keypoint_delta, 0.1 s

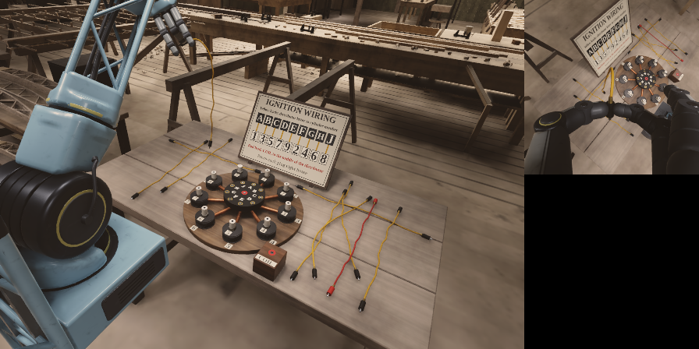R -257 239 1150, 52 86 0, 12 -8 -99, 6, tips 0 -17 159, 30 96 176, 0 12 161, -30 95 176. Base. Camera 1621, 3 56 83, 100 -6 0

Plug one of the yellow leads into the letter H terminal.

R496549484520487504519488515t500518488i500500500m500473481r500500500 B500500500
